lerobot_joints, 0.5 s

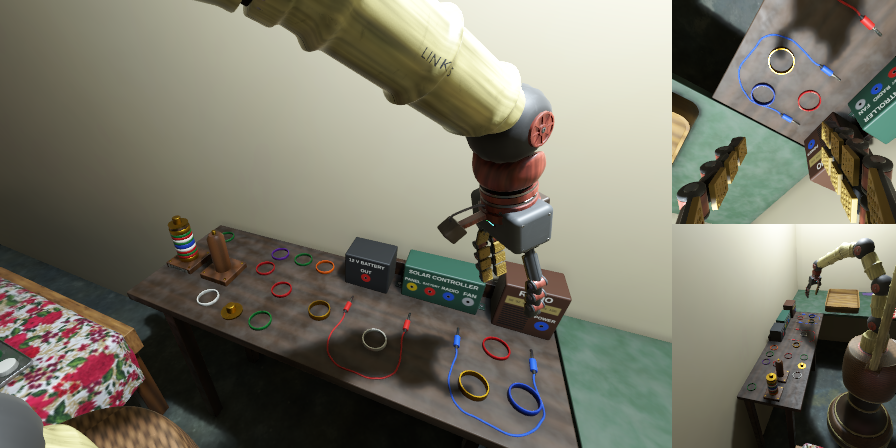R joints 22 8 24 86 -5 42 14, 646 -261 285, 29 -18 -94, 53 85 0, 76. Torso joints 167. Camera 197 -313 630, 60 60 -53, 70 -71 -1
{"j1.pos": 21.5, "j2.pos": 8.3, "j3.pos": 23.8, "j4.pos": 86.1, "j5.pos": -5.4, "j6.pos": 42.0, "j7.pos": 13.9, "grip.pos": 57, "t1.pos": 167.5}

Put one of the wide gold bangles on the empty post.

{"j1.pos": 21.6, "j2.pos": 8.2, "j3.pos": 23.8, "j4.pos": 86.0, "j5.pos": -5.3, "j6.pos": 42.2, "j7.pos": 13.8, "grip.pos": 57, "t1.pos": 121.7}
